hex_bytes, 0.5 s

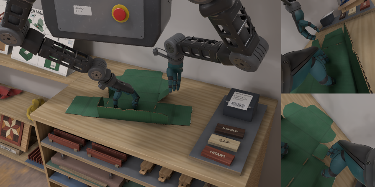R 117 816 1308, -8 91 -41, 17 42 89, 53, tips 15 13 125, 21 82 126, 4 80 125, -12 81 122. L -83 880 1267, 1 100 -1, -97 1 -24, 62, tips 15 -8 124, 21 -85 125, 4 -85 125, -12 -86 122. Base. Camera 897, -1 54 84, 100 2 0

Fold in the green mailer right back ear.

8797D579C80080080071E8008008007FB7E47FD80080080080080080080080080080080080053F8027F27FE800800800800800800800800800800800800
